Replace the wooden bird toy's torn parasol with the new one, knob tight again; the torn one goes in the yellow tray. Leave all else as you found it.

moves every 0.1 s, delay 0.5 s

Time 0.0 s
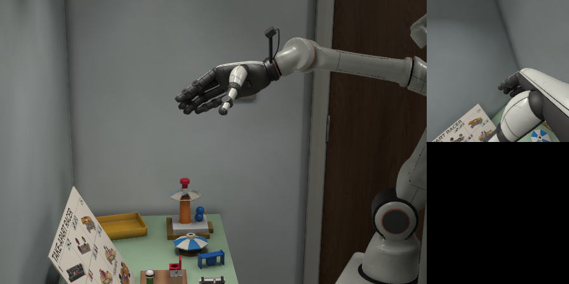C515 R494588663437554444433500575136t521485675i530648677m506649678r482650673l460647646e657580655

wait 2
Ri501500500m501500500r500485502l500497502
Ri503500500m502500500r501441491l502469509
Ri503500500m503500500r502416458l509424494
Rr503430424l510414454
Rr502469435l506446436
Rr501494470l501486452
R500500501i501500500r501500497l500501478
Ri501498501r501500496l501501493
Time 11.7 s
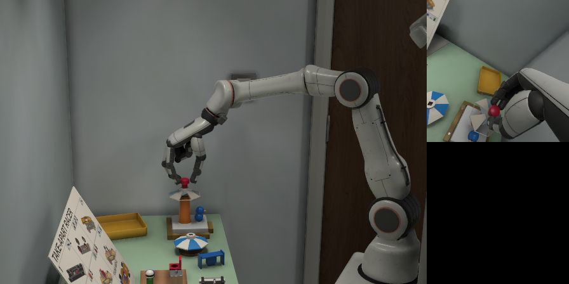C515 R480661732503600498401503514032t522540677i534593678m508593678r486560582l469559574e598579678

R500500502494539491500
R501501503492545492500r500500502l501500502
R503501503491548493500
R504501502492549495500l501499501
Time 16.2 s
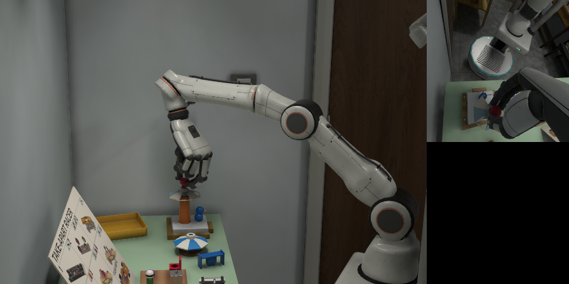C515 R480662732468594513586535462023t522544676i534587678m508589678r486557588l470557579e564603688

R499499503501449501500r499501497l500501498
R498500503501448501500
R498499503501448501500
R498499502501448501500t500518495i499493498r500502499l500501499
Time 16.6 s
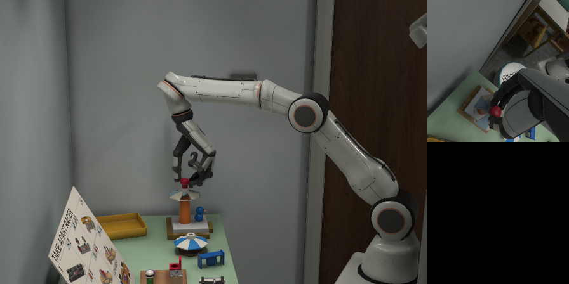C515 R480662732468594487588535533022t522544676i533587678m509589678r486558583l470558575e570596684

R498499501501449502500
R498499501500451502500
R498499500500453502500
R498500500500456502500
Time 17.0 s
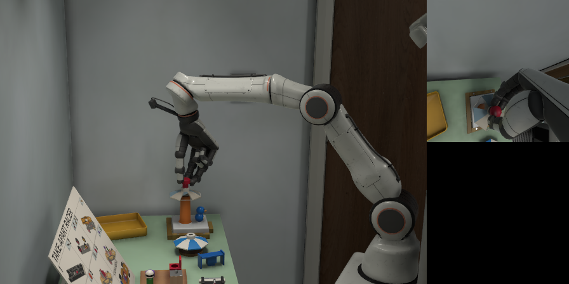C515 R480662732483594470547535581022t522544676i533587678m509589678r486559581l469559573e575591682

R499500499500458502500
R499499499500459502500
R499499498499461502500
R500499498499461502500
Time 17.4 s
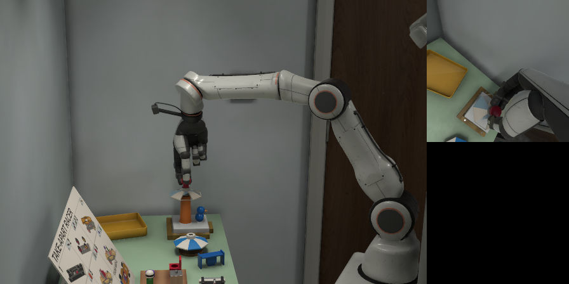C515 R480662732510594467476535591022t522544676i534587678m509589678r486560580l469560572e580588682

R500499497499461502500
R501499498499462501500
R501499498499463501500
R501499498499462501500
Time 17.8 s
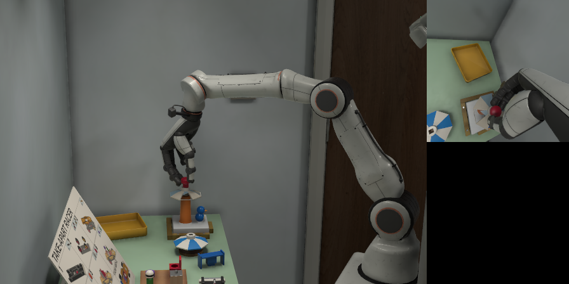C515 R480662732528594480426535558022t522544676i534587678m509589678r486560580l469560572e582588683

R502499497499462501500
R502499497499462500500
R502499498499461500500
R503499498499461500500
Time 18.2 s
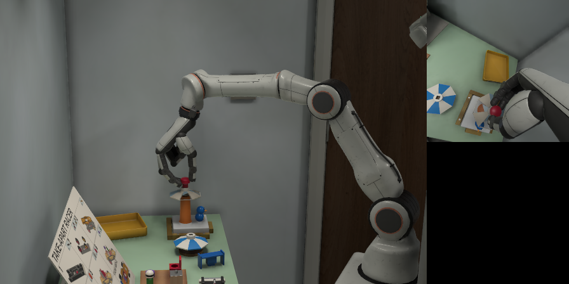C515 R479662732534594501406534500022t522545676i534587678m509589678r486560580l469560572e579590687

R503499498499461500500
R503499498499461499500
R503499498499462499500
R504499499500468499500
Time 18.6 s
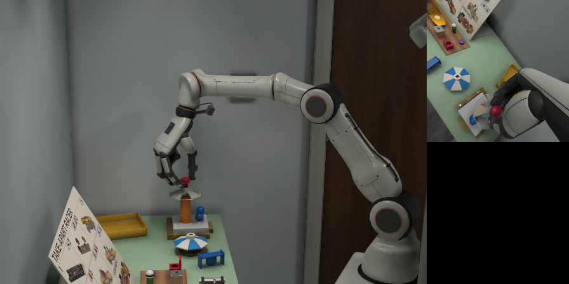C515 R480662732528594520421534449022t522545676i534587678m509589678r486560580l469560572e574595690

R504499500500476499500
R502499500499487499500
hold
R501499500500500499500
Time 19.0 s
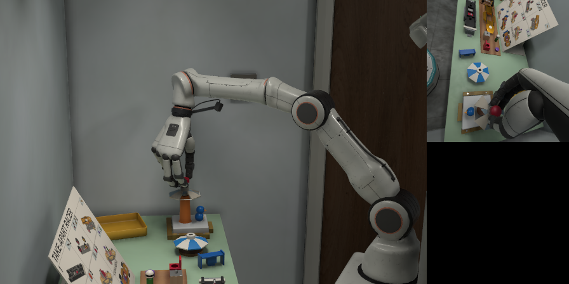C515 R480662732514594531457534416022t522545676i534587678m509589678r486560580l469560572e570599692

hold
Rt500513496i499494498m500494497
R501499500500502500500t500504499i500498499m500498499
R501499500500504500500t500499500i500501500m500501500
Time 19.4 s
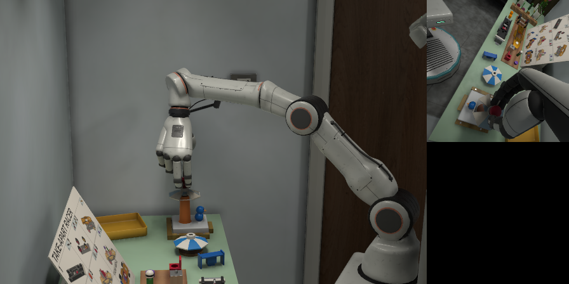C515 R480662732502594534491534406022t522545676i534587678m509589678r486560580l469560572e566603693

R501499500500505500500t500499500i500501500m500501500
R500499500500507500500t500498500i500502500m500501500
R500499501500515500500t500498500i500502500m500502500
R499499501500525500500t500495500i499506500m500505500r500499502l500499502
